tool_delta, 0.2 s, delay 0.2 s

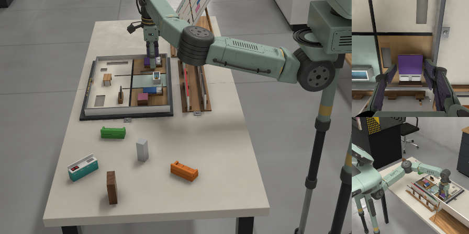R -112 799 1563, -1 100 0, -4 0 100, 66. Camera 838, -2 56 83, 100 3 0

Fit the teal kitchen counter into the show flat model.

R500499484500500500499
